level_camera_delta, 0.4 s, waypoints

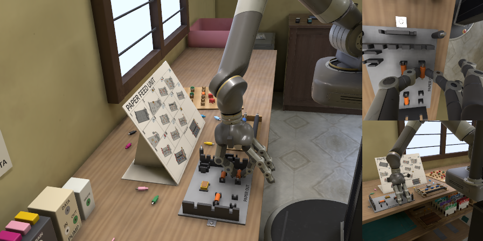R 140 642 879, 12 99 -3, 95 -12 -28, 8, tips 0 -17 176, 30 95 176, 0 15 178, -30 97 176. Base. Camera 686, -3 46 89, 100 6 0

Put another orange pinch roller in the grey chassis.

R500512500500500500492t500509496i500500500m500486494r500500500 B500500500
